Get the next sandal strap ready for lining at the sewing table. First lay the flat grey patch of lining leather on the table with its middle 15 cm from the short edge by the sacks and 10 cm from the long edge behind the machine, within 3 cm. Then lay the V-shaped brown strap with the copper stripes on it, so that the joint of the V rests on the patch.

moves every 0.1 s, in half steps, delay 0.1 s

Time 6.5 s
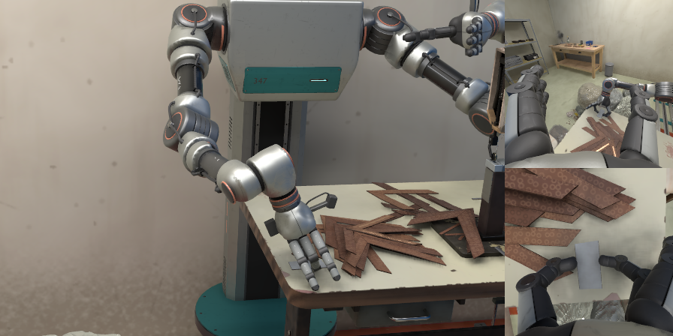C520 R540697641542591506521497402030t500474629i523602629m500521631r477604627e471652707 L600585678429507430431512571126t500576645i523426647m500426647r477426647e661646766

Rt500502499i500494505m500493496
R498500499t500504500i500494505m500492497
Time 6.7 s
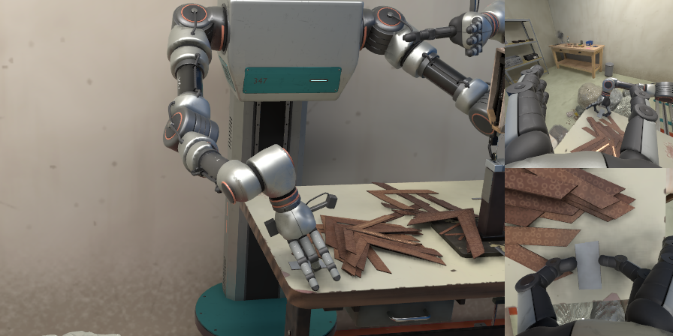C520 R540697641542591506521496402030t500474628i523602630m500521631r477604628e471652707 L600585678429507430431512571126t500576645i523426647m500426647r477426647e661646766

R498490501i500494505m500493497r500494505
R499482502t500505499i500494505r500494505
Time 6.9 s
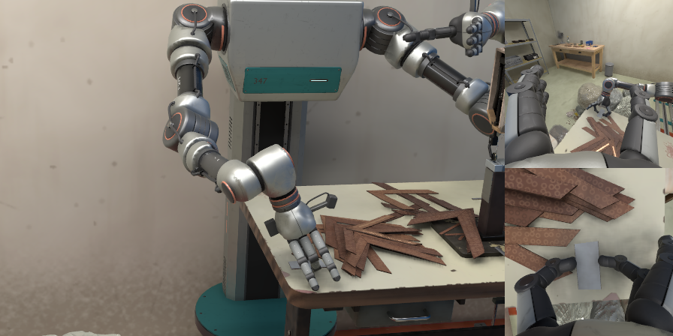C520 R540697640542591505521496402029t500473629i523598633m500520630r477603628e471652707 L600585678429507430431512571126t500576645i523426647m500426647r477426647e661646766

R499474504i500493505r500494505
R501458510t500504498i500493504m500495498r500494505
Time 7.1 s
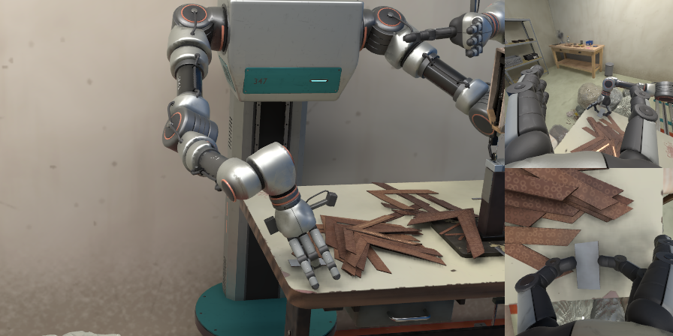C520 R540695641542591506521497402029t500473629i523594636m500520630r477599632e471651707 L600585678429507430431512571126t500576645i523426647m500426647r477426647e661646766

R500448516t500503499i500494504m500497499r500494505e492500500
R500452516i500497502r500493505
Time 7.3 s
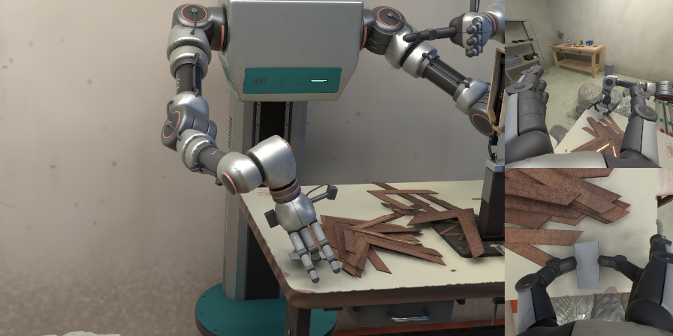C520 R540691642542591506521497402029t500473629i523590639m500520630r477596634e470650706 L600585678429507430431512571126t500576645i523426647m500426647r477426647e661646766

R501466512i500500501m500496499r500494504
R502482506i500501499r500497502
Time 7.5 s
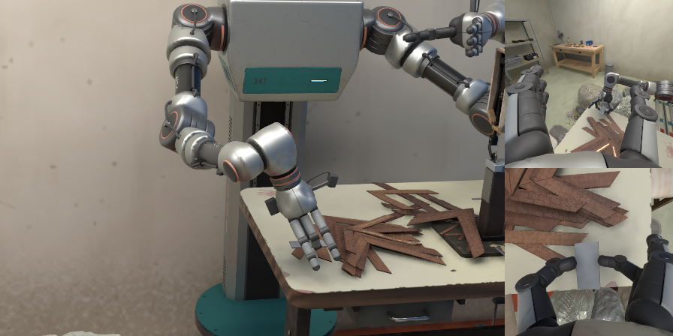C520 R540685644542591506521497402029t500473629i523588640m500520631r477593637e469651706 L600585678429507430431512571126t500576645i523426647m500426647r477426647e661646766

R501494502
Ri500504497
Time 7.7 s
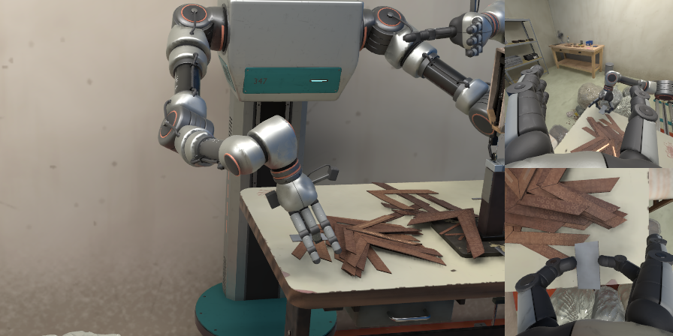C520 R540683644542591506521497402029t500473629i523589640m500520631r477590639e469650706 L600585678429507430431512571126t500576645i523426647m500426647r477426647e661646766

Ri500502498
R501500502
